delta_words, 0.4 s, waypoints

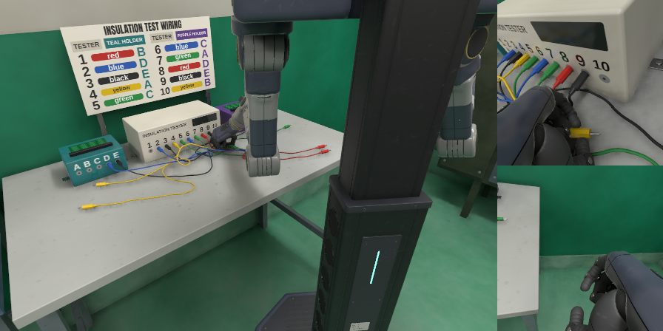R 553 378 1074, -40 91 -6, -14 0 99, 12, tips 17 28 106, 17 66 108, 6 43 74, -10 40 66, -21 39 59. L -118 536 1089, -1 95 30, 100 0 4, 6, tips 18 -32 106, 18 -62 108, 6 -44 73, -10 -40 65, -21 -39 59. Base. Camera 532, -2 50 87, 100 3 0

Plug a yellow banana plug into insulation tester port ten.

R right 0 tipaway 0 open 1i500500500m500500499r500500499l500500500 L down 1 cw 2 close 1t500499500i500500500m500500499r500500499l500500499 B500500500
